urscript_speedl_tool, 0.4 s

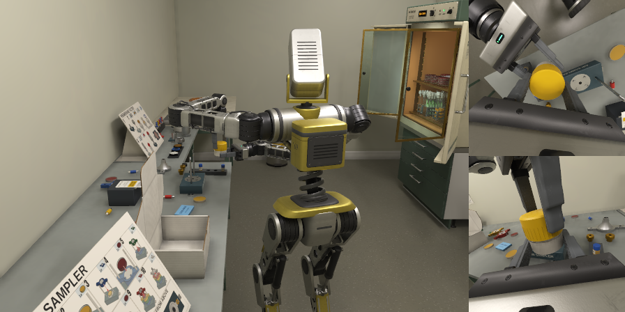R -73 550 1790, -94 0 -35, -35 0 94, 57. L -73 508 1791, 1 100 0, -62 0 -78, 60. Base. Camera 687, 0 30 95, 100 1 0

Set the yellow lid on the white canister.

speedl(in_tool([0.000, 0.000, 0.000, 0.00, 0.00, 0.00]), a=5) # right
rq_move(146) # right
speedl(in_tool([0.001, 0.001, 0.001, -0.01, 0.00, 1.95]), a=5) # left
rq_move(138) # left
set_base([0.000, 0.000, 0.000])
